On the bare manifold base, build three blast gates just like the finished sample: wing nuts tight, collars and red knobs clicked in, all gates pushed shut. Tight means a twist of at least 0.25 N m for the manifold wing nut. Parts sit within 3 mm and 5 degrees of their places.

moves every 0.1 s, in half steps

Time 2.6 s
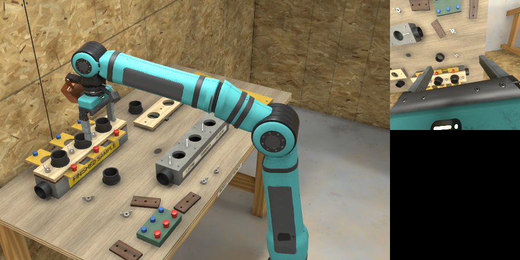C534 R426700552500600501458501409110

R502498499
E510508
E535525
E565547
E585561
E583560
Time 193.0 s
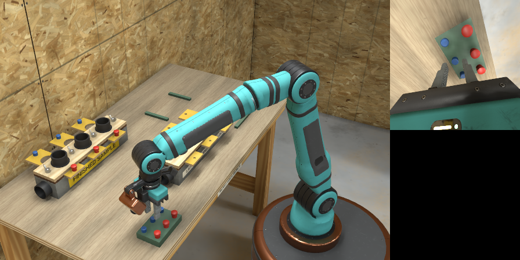C534 R463773534499600500574501433034

R500532500
R503528500
R503518500
hold
R501502501
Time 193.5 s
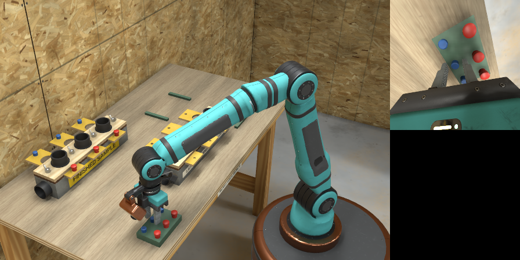C534 R463778534499600500574501433034

R501498501
R501498501500500500466
hold
hold
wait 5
R503486500
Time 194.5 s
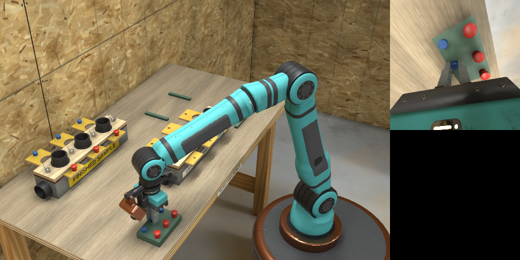C534 R463778534500600500574500433017

R503472500
R503444503
R502422509
R500400527
R499388550
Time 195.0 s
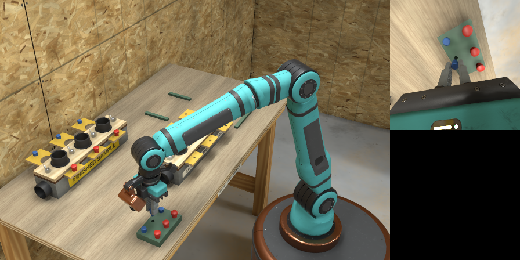C534 R463767535499600500574501433017

R496398582
R495416607
R493446628
R494468638
R492486643
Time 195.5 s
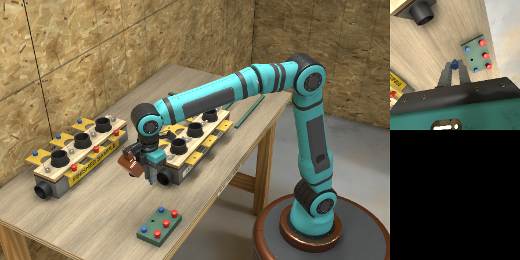C534 R462751557500600500574500433017

R492492645
R492498645
R492498645
R492498645
R490498647
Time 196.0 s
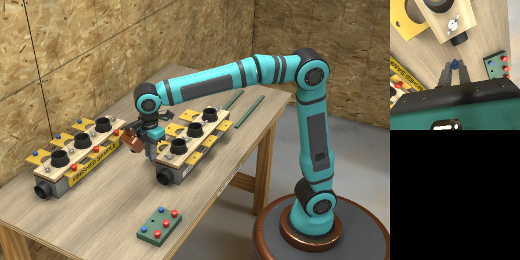C534 R460750587500600500574500433017

R491498647
R492500645
R492506637
R494514621
R496522593
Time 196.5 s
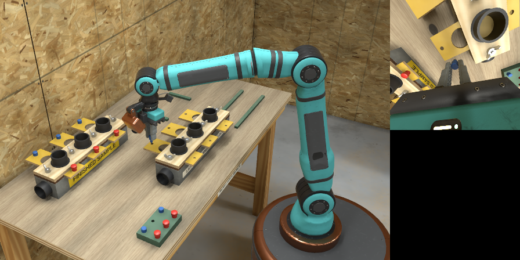C534 R457751616500600500574500433017

R497524565
R500518535
hold
hold
hold
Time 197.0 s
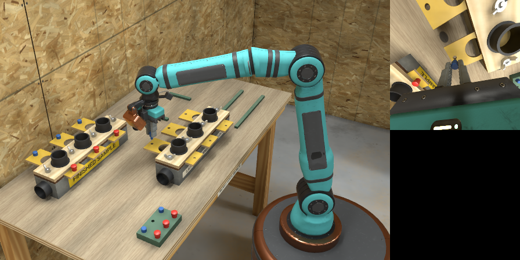C534 R457755625500600500574500433017

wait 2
R501510501
R501522501
R501530501
R501530501
R503528500
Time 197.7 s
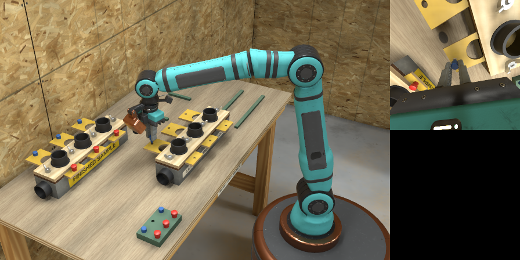C534 R457760625500600500574500433017

R503526500
R503522500
R501516501
R501508501
hold
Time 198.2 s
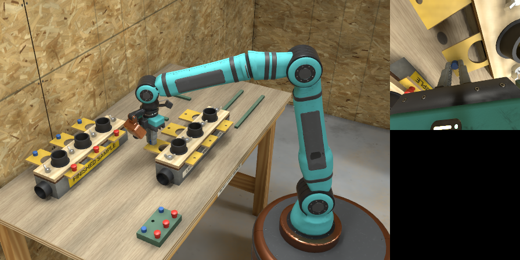C534 R457764625500600500574500433017

hold
R503498500501500501510
hold
hold
hold
R503496503
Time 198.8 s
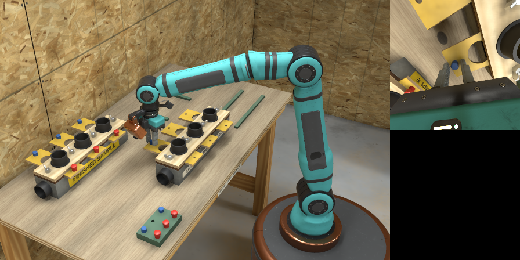C534 R457765625499600501574501433027

R503488503
R503476500
R503458494
R504448483
R503452459
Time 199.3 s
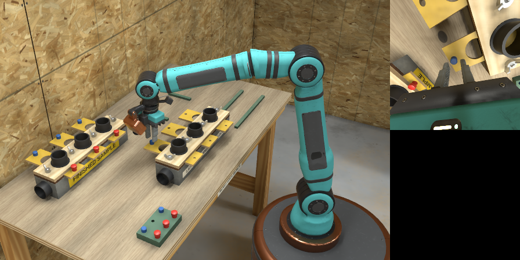C534 R457758623499600501574501433027

R503468432
R502482401
R503492381499500499500
R503496367
R504498361497500500507
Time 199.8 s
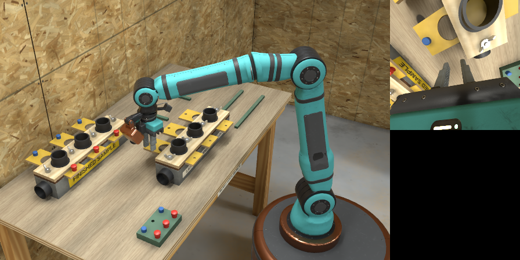C534 R457755601500600501574501433027

R502498360
R503498361
R503496361
R505496360
R504496359
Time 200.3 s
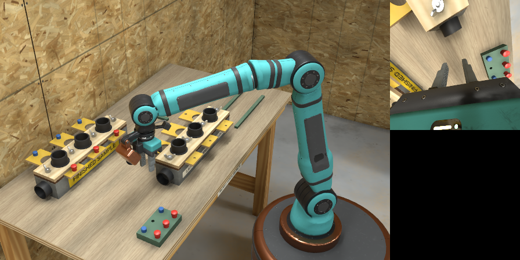C534 R457755572499600501574501433034

R502498360
R502502360
R504508361499500499500
R505526366
R504542371
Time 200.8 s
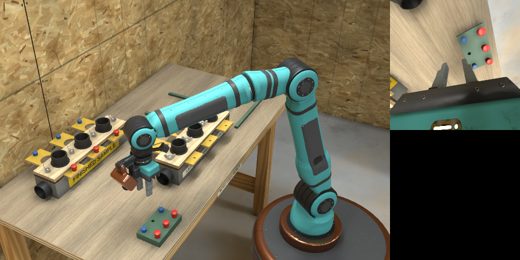C534 R457758542500600501574501433034

R504560383
R502566395
R502560419
R503544443
R503524470
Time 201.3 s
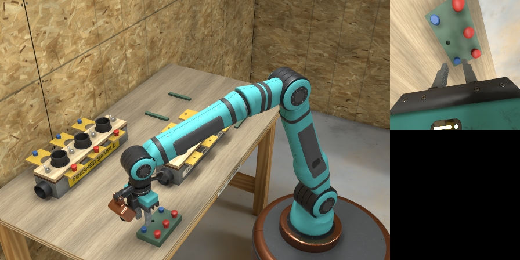C534 R457770524500600501574500433034

hold
hold
hold
R500510500
R500524500
R500534500
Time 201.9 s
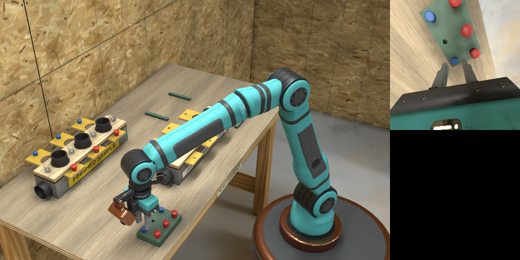C534 R457773523500600500574500433034

R503532500
R503522500
R503514500
hold
hold
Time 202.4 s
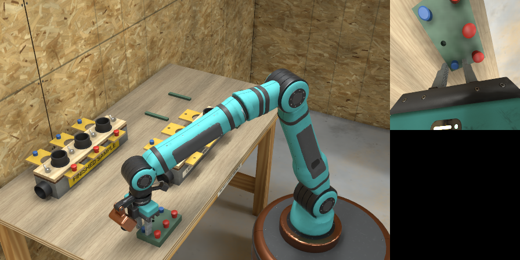C534 R457778522500600500574500433034

hold
R501496501500500500466
hold
hold
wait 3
R503488500
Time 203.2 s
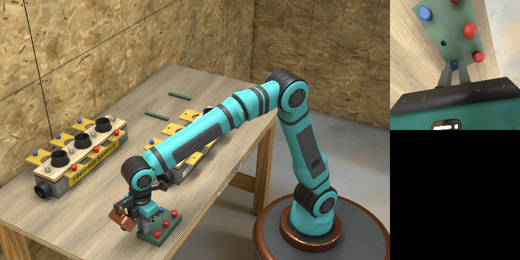C534 R457778522500600500574500433017

R503474500
R504450502
R504426507
R505402523
R507388540
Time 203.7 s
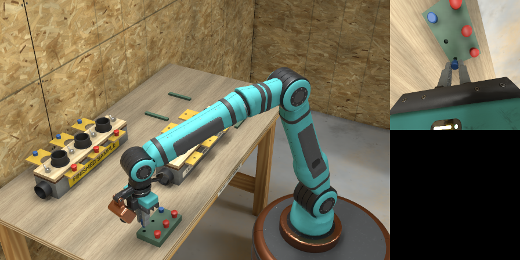C534 R457768523500600500574500433017

R510388567
R513398586
R515416608
R517432620
R518456630
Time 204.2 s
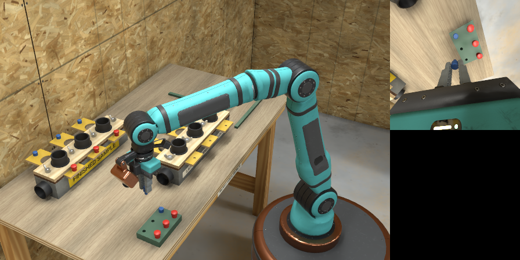C534 R459748542500600500574500433017

R518474635
R518488638
R518494638501502501500
R519496640
R519498640
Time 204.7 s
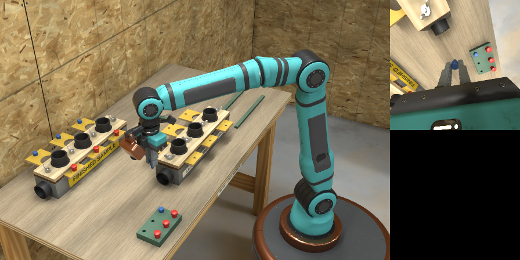C534 R463745570500600500574500432017

R517498639
R517498639
R517498639
R517498639
R517496639
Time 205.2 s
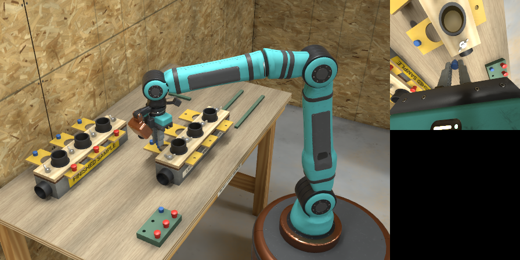C534 R466745599500600499573500432017

R517498639501502499500
R519498641
R519500641
R518504639501500501500
R517514635
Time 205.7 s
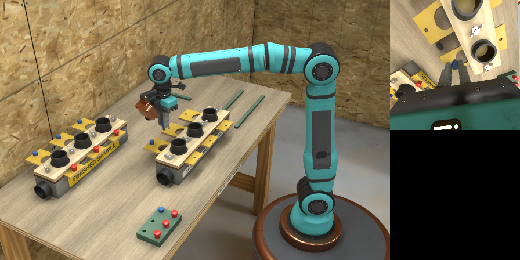C534 R469745629500600499573499432017

R516532628
R514548614
R510550587
R508540558
R505522531
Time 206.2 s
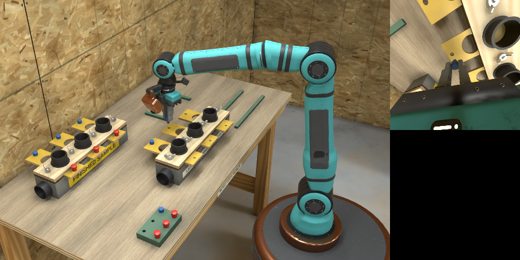C534 R472754650500600499573499432017

R504508513
R501500504
hold
hold
R503498500500502500500
R503500500
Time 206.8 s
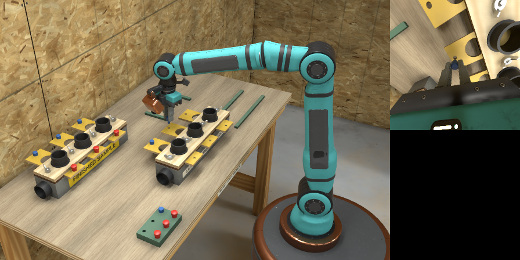C534 R472755652500600500573500431017

R503510500
R500520500
R500528500
R501530499
R503530500
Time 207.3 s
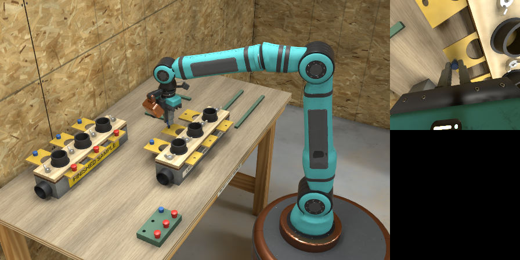C534 R472760652500600500572500431017

R503528500
R501524501
R500518500
hold
hold
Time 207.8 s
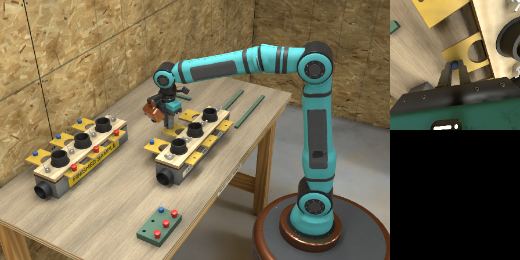C534 R472765652500600500572500431017

R503498500
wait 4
R501498499
hold
hold
R503498500500500500510
hold
hold
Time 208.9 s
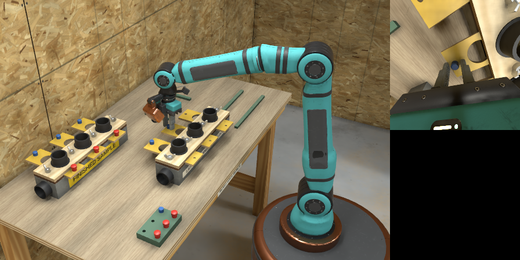C534 R472765652500600500572500431027

hold
R501492499
R501482499
R502462490
R501438475
R501424446500502500500
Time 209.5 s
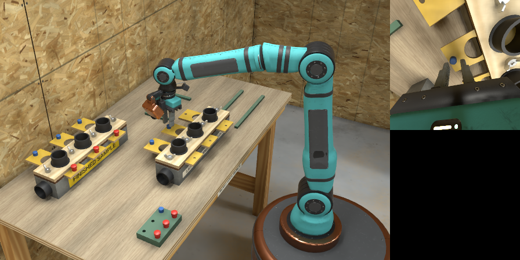C534 R472758650500600500572500431027

R500420417500504500500
R501434391500506500500
R500454374500508500500
R499474363500508500507
R500488357499508501500
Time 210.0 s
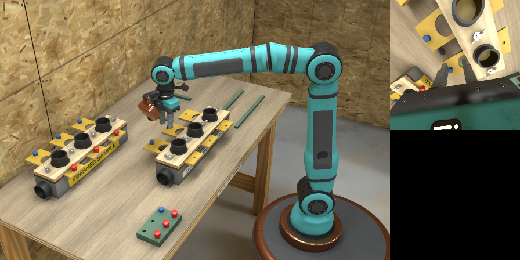C534 R471747626500600501569501428034

R500496356497508500500
R501498356497508500500
R499500356499508499500
R500498356500508500500
R500502357499508502500
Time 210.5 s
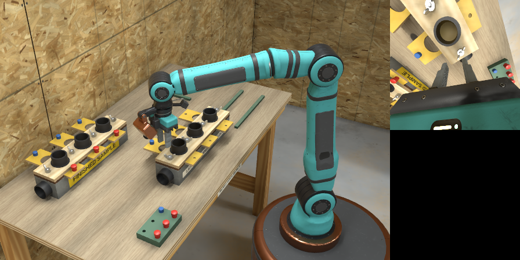C534 R471747595500600501565501424034

R500506358497508500500
R499520361497508500500
R499536365498508499500
R499556372498508499500
R500572379497506500500
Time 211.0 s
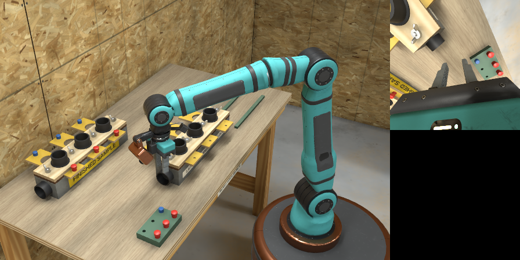C534 R470754567500600501560501420034

R500582387497506500500
R500586393499506502500
R501576407
R501558430499504502500
R504536456
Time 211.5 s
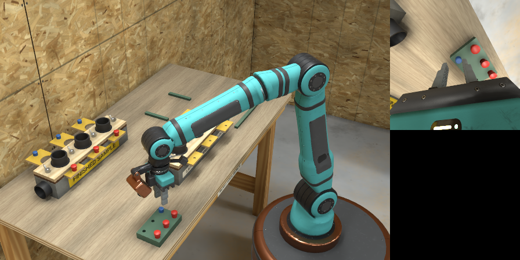C534 R470769547500600501557501418034

R502518480
hold
hold
hold
hold
R502510501
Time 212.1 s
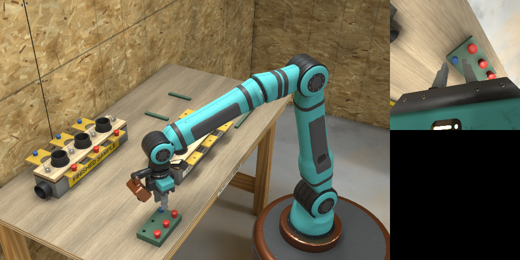C534 R470771545499600500557500418034

R502522501
R500532500
R500532500
R503522499
R504512501
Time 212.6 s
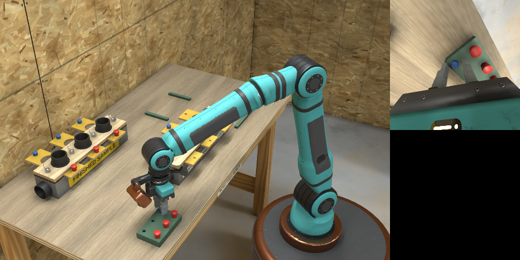C534 R470778545500600500557500418034

hold
R502500501
hold
R502498501500500500466
hold
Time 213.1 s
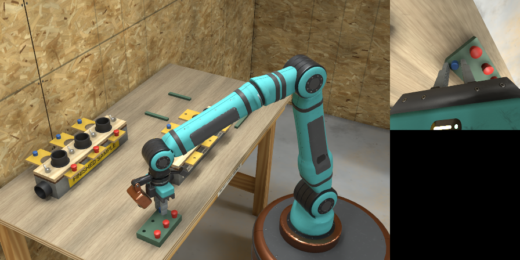C534 R470778545500600500557500418018

hold
hold
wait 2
R502486501
R502472501
R503446502
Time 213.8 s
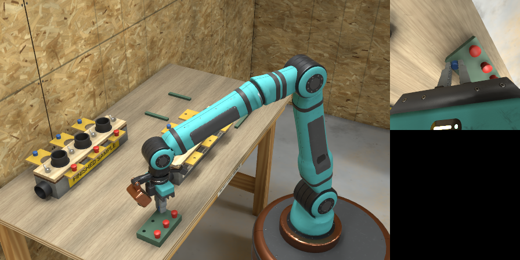C534 R470776545500600500557500418017

R504422508
R507398525
R508384545
R512386571
R514394592
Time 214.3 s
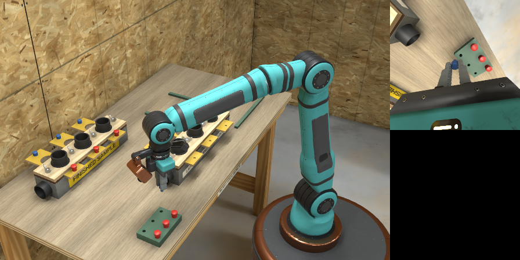C534 R471755553499600500557500418017

R517410609
R518426622
R521450631
R523468640
R523486642
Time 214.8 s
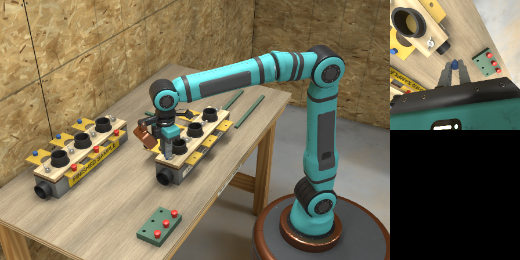C534 R475743579500600499557500418017

R522492644
R522498644
R524498645
R524500645
R524500645
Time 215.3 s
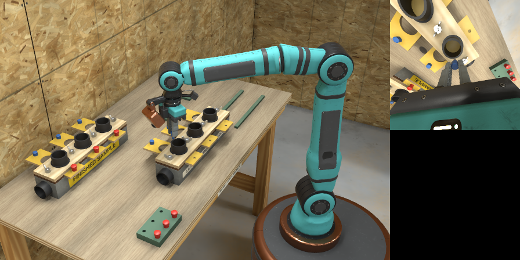C534 R479742609500600499557500418017

R522500644
R521500646
R521500646
R523500647
R524500645
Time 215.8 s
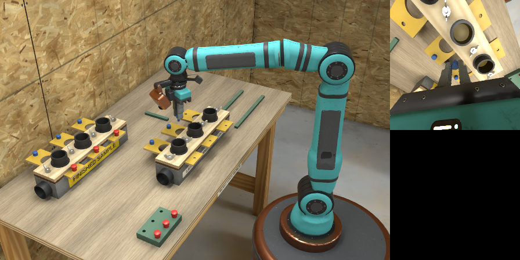C534 R483742640500600499557500418017

R524502645
R523512642
R521528638
R520550630
R517564616
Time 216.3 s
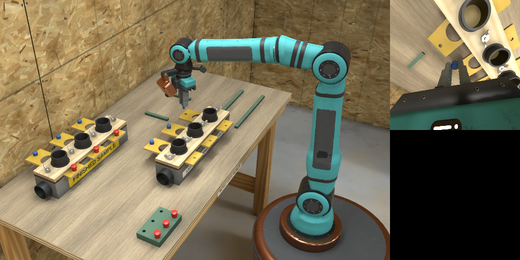C534 R487747668500600499557500418017

R514560590
R510546560
R506526533
R503514514502500501500
hold
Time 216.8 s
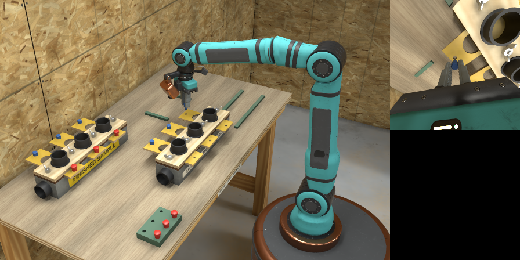C534 R489755679500600500557500418017

hold
hold
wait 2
R501508498
R501518498
R501528498
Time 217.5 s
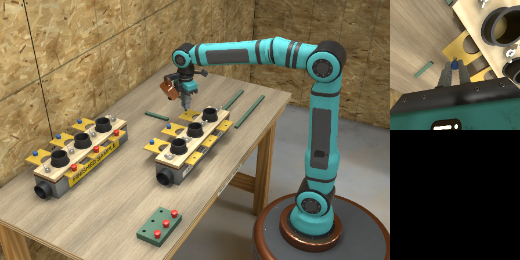C534 R489757679500600500557500418017

R500530500
R503530499
R503528499
R503522499
R501516498
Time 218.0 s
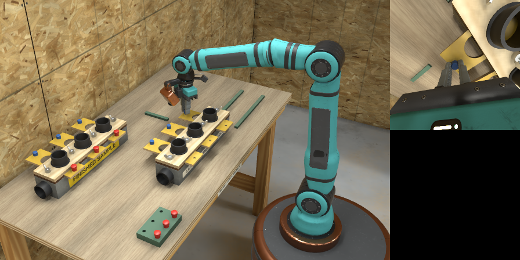C534 R489764679500600500557500418017

hold
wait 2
R502498501
hold
hold
R501498498500500500510
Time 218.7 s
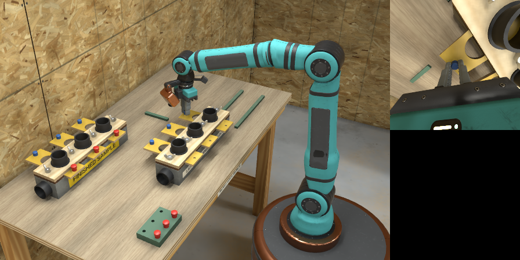C534 R489764679500600500557500418017

hold
hold
hold
R503492499
R503482499
R501464491
